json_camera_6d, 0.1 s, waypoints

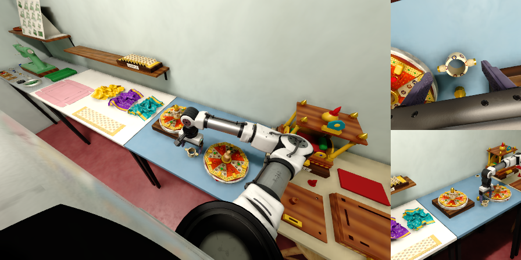R -21 97 696, 0 67 74, -89 -34 31, 93. Base. Camera 1448, 0 -67 -74
{"arm": {"position": [-0.021, 0.097, 0.696], "rotation": [-0.454, 0.658, -0.601, -0.891, -0.336, 0.306], "gripper": 0.093}, "base": [0.000, 0.000, 0.000]}

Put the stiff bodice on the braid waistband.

{"arm": {"position": [-0.021, 0.101, 0.701], "rotation": [-0.446, 0.661, -0.604, -0.895, -0.330, 0.299], "gripper": 0.096}, "base": [0.000, 0.000, 0.000]}
